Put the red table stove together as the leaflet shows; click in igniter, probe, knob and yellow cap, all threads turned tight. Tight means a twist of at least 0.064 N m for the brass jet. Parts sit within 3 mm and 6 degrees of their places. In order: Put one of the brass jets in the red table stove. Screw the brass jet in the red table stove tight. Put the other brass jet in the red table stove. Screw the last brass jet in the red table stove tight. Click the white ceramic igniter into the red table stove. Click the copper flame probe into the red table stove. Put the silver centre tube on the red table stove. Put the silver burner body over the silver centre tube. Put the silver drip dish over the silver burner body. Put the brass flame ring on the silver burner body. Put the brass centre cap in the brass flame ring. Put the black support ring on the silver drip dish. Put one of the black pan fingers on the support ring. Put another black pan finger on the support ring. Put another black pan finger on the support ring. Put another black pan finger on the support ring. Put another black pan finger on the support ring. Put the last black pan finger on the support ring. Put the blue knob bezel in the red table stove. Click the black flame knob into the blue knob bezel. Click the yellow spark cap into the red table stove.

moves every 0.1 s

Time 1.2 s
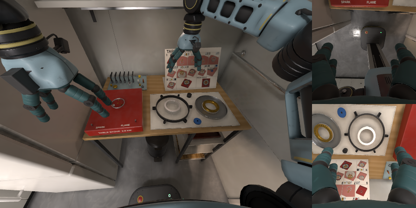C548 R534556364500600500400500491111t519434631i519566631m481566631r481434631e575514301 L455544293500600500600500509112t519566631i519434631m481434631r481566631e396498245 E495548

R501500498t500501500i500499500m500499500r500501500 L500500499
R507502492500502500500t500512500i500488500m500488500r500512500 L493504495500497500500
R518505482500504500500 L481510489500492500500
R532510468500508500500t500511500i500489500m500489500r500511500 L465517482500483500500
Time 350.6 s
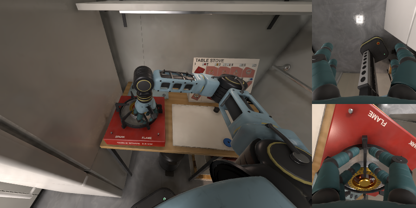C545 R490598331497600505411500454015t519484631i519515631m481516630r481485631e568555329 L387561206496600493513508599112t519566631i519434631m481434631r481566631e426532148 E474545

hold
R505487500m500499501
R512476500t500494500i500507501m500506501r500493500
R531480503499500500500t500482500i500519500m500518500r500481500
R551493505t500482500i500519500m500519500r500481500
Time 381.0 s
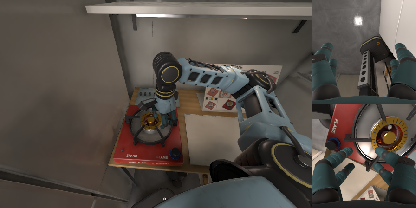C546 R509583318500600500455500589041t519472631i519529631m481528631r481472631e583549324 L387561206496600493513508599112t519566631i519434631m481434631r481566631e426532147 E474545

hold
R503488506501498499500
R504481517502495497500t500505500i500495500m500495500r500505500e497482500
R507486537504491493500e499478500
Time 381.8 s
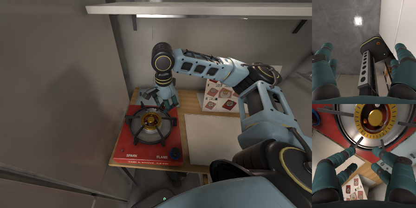C545 R513581335510599507442500581029t519477630i519523630m481522630r481478630e581543325 L387561206496600493513507599112t519566631i519434631m481434631r481566631e426532148 E474545

R518525581516475485500
R518526580518474485500
R519526580519473486500
R519526580520472487500
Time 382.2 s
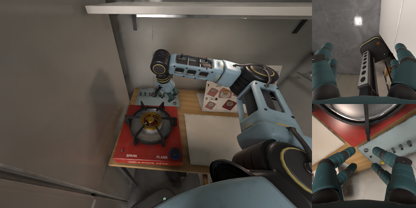C545 R519590364521593528421500561030t519477631i519523631m481523631r481477631e580544325 L387561206496600493513507599112t519566631i519434631m481434631r481566631e426532148 E474545

R519526580521472488500
R520526580522473489500
R520526580523473491500
R520526580522474493500
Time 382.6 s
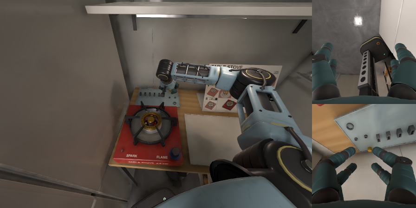C545 R524598389520582553407500536031t519477631i519524631m481523631r481477631e581547325 L387561206496600493513507599112t519566631i519434631m481434631r481566631e426532147 E474545

R519526579521475495500
R519527576519478496500
R518528570517481497500
R514531553513486498500
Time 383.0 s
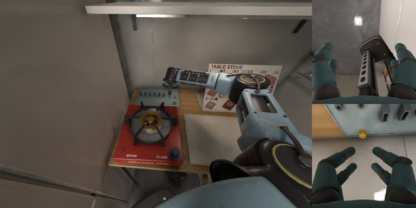C545 R530606414509569571401500513031t519477631i519524631m481523631r481477631e581552325 L387561206496600493513507599112t519566631i519434631m481434631r481566631e426532147 E474545

R509532533509490499500
R504525516
R502515506
hold
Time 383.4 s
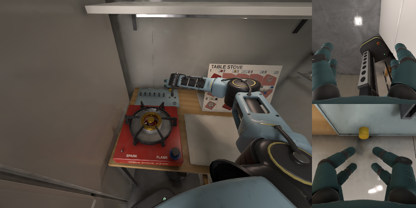C545 R532613422504564577400500505031t519477631i519524631m481523631r481477631e579556325 L387561206496600493513508599112t519566631i519434631m481434631r481566631e426532147 E474545

hold
R500501499
hold
R500501500
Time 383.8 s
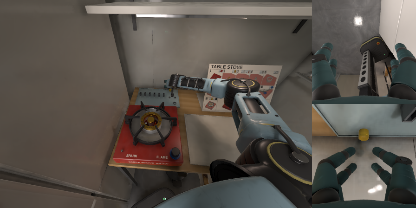C545 R532615423504564577400500505031t519477631i519524631m481523631r481477631e579557326 L387561206496600493513508599112t519566631i519434631m481434631r481566631e426532147 E474545

R501504504
R501508507
R501514508e488503504
R501519506
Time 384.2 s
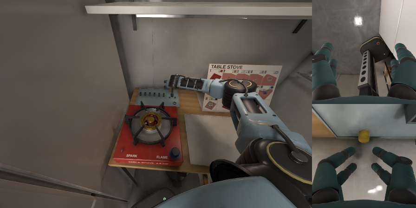C545 R532616424504564577400500505031t519477631i519524631m481523631r481477631e577558326 L387561206496600493513508599112t519566631i519434631m481434631r481566631e426532147 E474545

R501519503
R501516500
R501511499
hold
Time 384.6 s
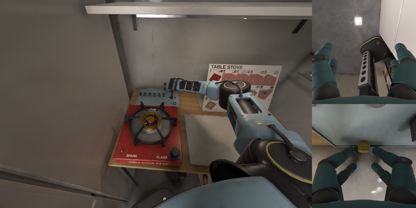C545 R532622425504564577400500505031t519477631i519524631m481523631r481477631e574559327 L387561206496600493513508599112t519566631i519434631m481434631r481566631e426532147 E474545

hold
R500500499t500505500i500496500m500495500r500505500
hold
Rt500505500i500496500
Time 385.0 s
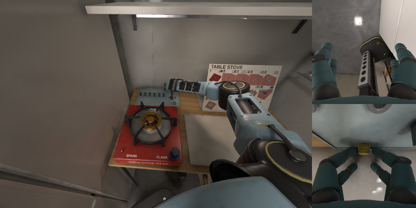C545 R532623425504564577400500505025t519480631i519521631m481521631r481479631e574560327 L387561206496600493513508599112t519566631i519434631m481434631r481566631e426532147 E474545

Rt500505500i500496500m500495500r500505500
Rt500505500i500496500m500495500r500505500
Rt500505500i500496500
Rt500500499i500501500m500495500r500505500
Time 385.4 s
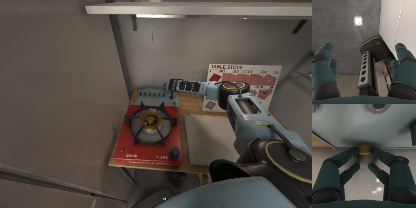C545 R532623425504564577400500505019t519484632i519519631m481515631r481485631e574560327 L387561206496600493513508599112t519566631i519434631m481434631r481566631e426532147 E474545

Rt500499499m500495500r500505500
hold
Rm500495500r500505500
Rm500495500r500505500
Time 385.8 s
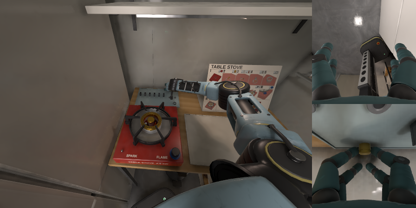C545 R532623425504564577400500505021t519483631i519520631m481511631r481489631e574560327 L387561206496600493513508599112t519566631i519434631m481434631r481566631e426532147 E474545

Rt500499500r500505500
Rm500495500r500505500
Rt500503499i500494498m500496498r500504498
Rt500509497i500486495m500488494r500512494
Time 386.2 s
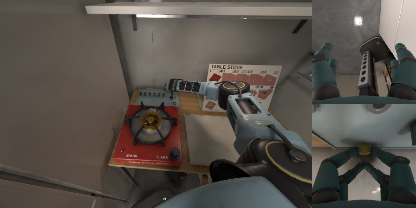C545 R532623425504564577400500505021t519483631i519520631m481507631r481493631e574560327 L387561206496600493513508599112t519566631i519434631m481434631r481566631e426532147 E474545

Rt500504501i500495501m500497500r500503500
Rt500502500i500495499m500493498r500507498
Rt500508497i500487495m500485493r500515493
Rt500514493i500478489m500478486r500523486
